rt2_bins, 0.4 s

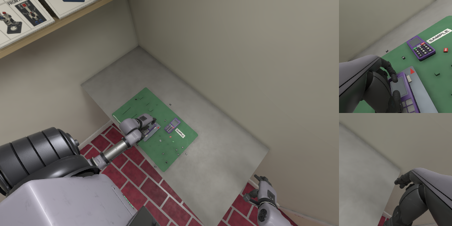R 428 -319 130, 0 0 -100, 100 0 0, 96, tips 15 -12 123, 26 105 124, 5 106 125, -16 106 122, -40 102 103. L 297 318 30, 0 -5 -100, -99 -12 0, 8, tips 15 -30 109, 22 -63 110, 5 -43 74, -11 -40 66, -27 -38 60. Base. Head 45 68. Camera 201 40 889, 27 27 -92, 70 -71 0

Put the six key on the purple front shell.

0 128 128 128 128 128 128 0 128 128 128 128 128 128 128 128 128 128 128 128 128 128 128 107 153 154 127 128 187 228 127 128 127 128 128 127 128 128 128 128 128 128 128 128 128 128 128 128 128 128
